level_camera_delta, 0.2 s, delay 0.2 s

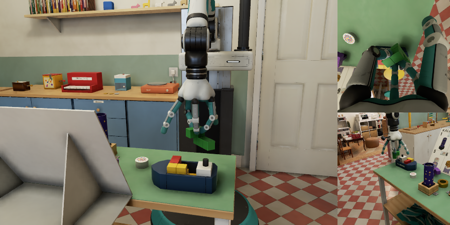R 77 240 771, 0 100 0, 44 0 -90, 20, tips 0 -18 146, 90 -29 145, 8 16 144, -8 16 145, -92 -30 144. Camera 379, -1 24 97, 100 2 0

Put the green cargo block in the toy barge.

R474498459500424501485t500531476i499500501m496475486r505473484l502500501
